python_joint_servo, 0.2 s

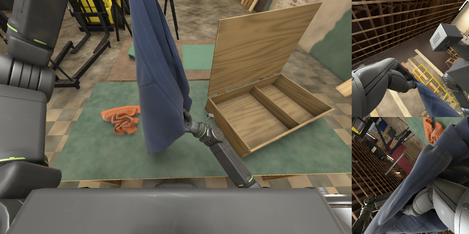R joints -4 20 -26 116 134 -42 78, 386 0 337, 12 42 90, 24 87 -44, 26, tips 13 19 105, 19 57 106, 5 57 105, -9 34 56, -18 33 51. L joints 90 31 -48 82 164 -80 -47, 389 53 662, -46 -65 -61, 35 50 -80, 0, tips 12 -33 105, 18 -43 106, 3 -42 107, -10 -38 102, -23 -39 92. Torso joints 801. Base. Head 0 56. Camera 125 0 679, 56 0 -83, 0 -100 0
right.servo_j([-0.063, 0.352, -0.459, 2.018, 2.331, -0.733, 1.361])
right.gripper.move(0.026)
right.move_thumb(0.013, 0.019, 0.105)
right.move_index(0.019, 0.057, 0.106)
right.move_middle(0.005, 0.057, 0.105)
right.move_ring(-0.009, 0.034, 0.056)
right.move_little(-0.018, 0.033, 0.051)
left.servo_j([1.573, 0.549, -0.831, 1.439, 2.861, -1.403, -0.824])
left.gripper.move(0.000)
left.move_thumb(0.012, -0.033, 0.105)
left.move_index(0.018, -0.043, 0.106)
left.move_middle(0.003, -0.042, 0.107)
left.move_ring(-0.010, -0.038, 0.102)
left.move_little(-0.023, -0.039, 0.092)
torso.move(0.801)
base.move(0.000, 0.000, 0.000)
head.move(-0.001, 0.977)

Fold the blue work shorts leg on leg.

right.gripper.move(0.016)
right.move_thumb(0.013, 0.024, 0.105)
right.move_index(0.019, 0.051, 0.106)
right.move_middle(0.005, 0.052, 0.105)
left.servo_j([1.573, 0.548, -0.831, 1.438, 2.862, -1.404, -0.823])
left.move_thumb(0.021, -0.079, 0.070)
left.move_index(0.015, -0.016, 0.090)
left.move_middle(0.005, -0.025, 0.096)
left.move_little(-0.023, -0.040, 0.092)
